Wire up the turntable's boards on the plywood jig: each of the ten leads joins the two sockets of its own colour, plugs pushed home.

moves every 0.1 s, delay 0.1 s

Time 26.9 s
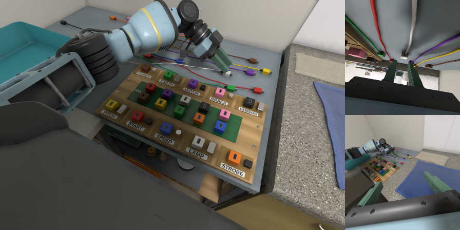C554 R609538257466541585593500537110e609523136 L546590366573559465543500590029e453556330 E528555

L501509500
L500506500
hold
L500501500
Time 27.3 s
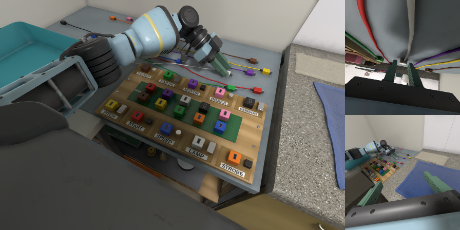C554 R609538257466541585593500537110e609523136 L546593366573559465543500590029e453557330 E528555

L500500500500499500471
hold
L500500500
hold
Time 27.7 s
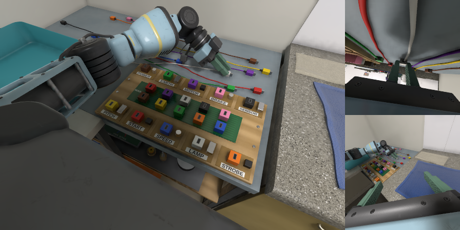C554 R609538257466541585593500537110e609523136 L546593366573559466542500591017e453557330 E528555

hold
hold
L499492499502501500500
L497484497507502500500
L493477495516505500500e474485507
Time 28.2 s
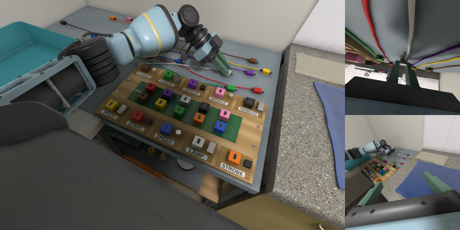C554 R609538257466541585593500537110e608523136 L546591365573560467543498590016e452557330 E528555

L488475491525508500500e464481508
L484474488530510501500e463479507
L482477485531512502500e465479504
L481480483531513504500
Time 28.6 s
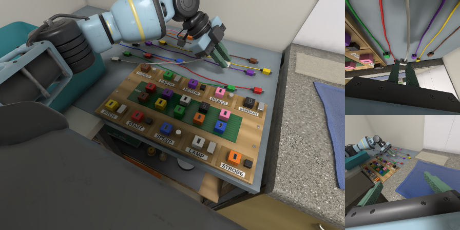C554 R609538257466541585593500537110e609523136 L540579360568572485556462574016e435547333 E528555

L480483482531514506500
L479485481530514507500
L478486481529515509500
L477489480528515511500
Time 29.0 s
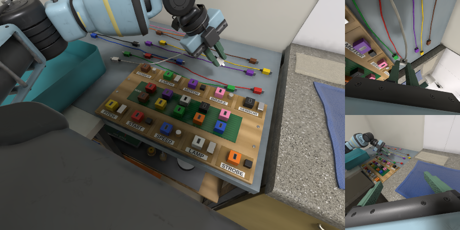C554 R609538257466541585593500537110e609523136 L531573352559580507573443538016e424538333 E528555

L477491480528515512500e485477497
L477493479527516514500e490478497
L476495478526516516500
L476499478524515517500
